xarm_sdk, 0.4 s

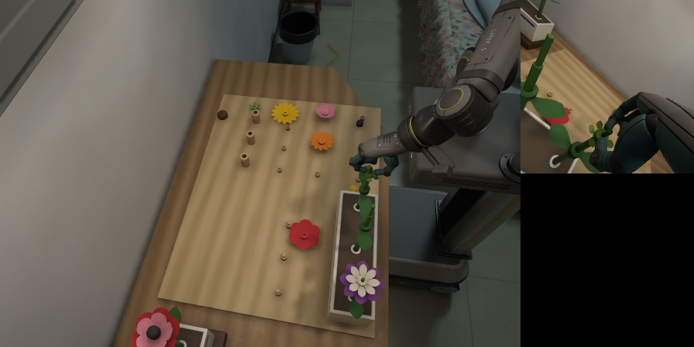R 315 316 236, 3 5 -100, 100 -8 3, 6, tips 15 25 91, 15 51 92, 5 37 53. Base. Camera 415 735 878, 16 -51 -85, -98 -18 -7
arm.set_servo_cartesian([315.0, 316.4, 236.0, 178.4, -3.1, 85.6])
arm.set_gripper_position(65)
arm.move_thumb(14.9, 25.4, 90.7)
arm.move_index(15.2, 50.9, 91.9)
arm.move_middle(5.2, 37.5, 53.3)
base.move(0.0, 0.0, 0.0)

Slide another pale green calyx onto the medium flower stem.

arm.set_servo_cartesian([315.1, 316.4, 225.8, 178.5, -3.1, 85.6])
arm.set_gripper_position(82)
arm.move_thumb(14.9, 23.8, 90.7)
arm.move_index(15.0, 52.4, 91.8)
arm.move_middle(5.2, 37.3, 53.9)
base.move(0.0, 0.2, 0.0)
